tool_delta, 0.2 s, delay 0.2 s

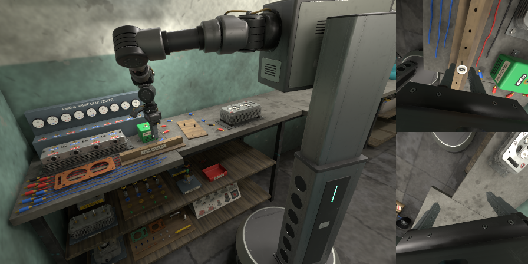R 574 238 1226, 0 100 0, -97 0 25, 110. L -243 441 869, 0 100 0, -49 0 87, 32. Base. Camera 1341, -3 45 89, 100 6 0

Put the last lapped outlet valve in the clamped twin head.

R500500500 L500500500500500500468 B500500500
